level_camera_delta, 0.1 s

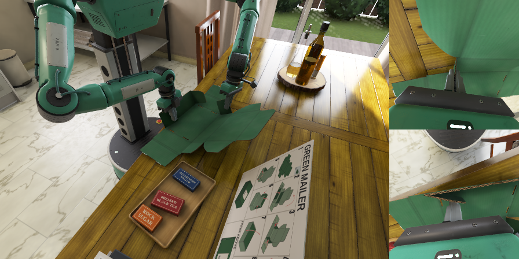R -85 641 721, 15 99 -6, 58 -4 81, 0. L 161 618 779, -10 99 -13, -68 -16 -71, 2. Base. Camera 688, 1 70 71, 100 -1 0

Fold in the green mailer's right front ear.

R500496478502503493500 L501500500499500499498 B500500500
